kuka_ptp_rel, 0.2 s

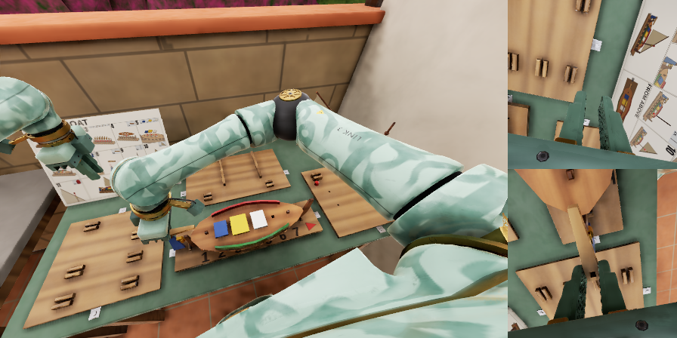R joints 93 1 -100 96 107 -83 41, 377 107 135, 2 18 -98, -98 18 1, 15. L joints 91 31 -81 64 121 -115 -29, 601 253 200, 0 0 -100, 99 -16 0, 16. Torso joints 346. Base. Head -24 49. Camera 135 -32 568, 60 -27 -75, -41 -91 0

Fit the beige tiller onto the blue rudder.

R: PTP_REL {A1 -0.11, A2 -0.25, A3 -0.35, A4 -0.05, A5 -0.24, A6 -0.04, A7 0.27}
R: GRIP(0.5)
